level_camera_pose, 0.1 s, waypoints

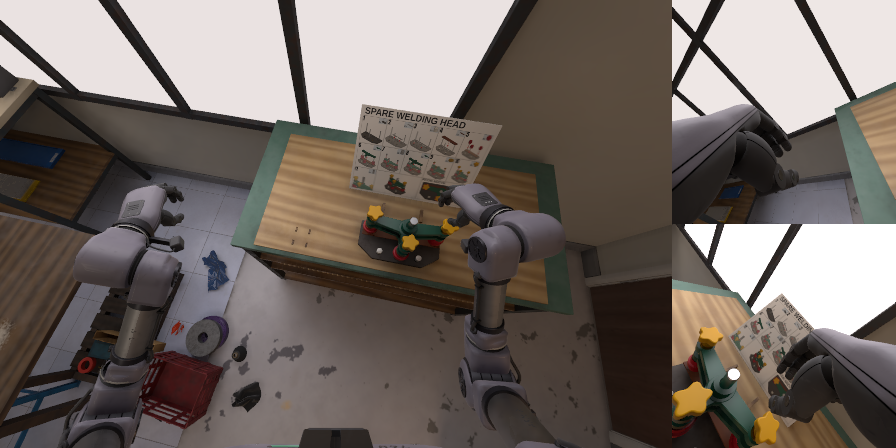R 284 576 259, -1 99 16, -24 -16 96, 32, tips 15 23 124, 23 70 126, 5 70 125, -11 40 66, -27 37 59. L -379 541 254, -7 94 34, 18 34 -92, 27, tips 15 -26 125, 22 -68 126, 5 -67 125, -11 -40 66, -27 -38 59. Base. Head 0 69. Camera 854, 0 93 36, 100 0 0
R571644315499599516476484596032t500500500i500500500m500500500r500500500l500500500 L405635314493594534518534408027t500500500i500500500m500500500r500500500l500500500 B500500500 E500500

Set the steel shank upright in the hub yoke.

R584636314503596527502473596033l500500499 E501500
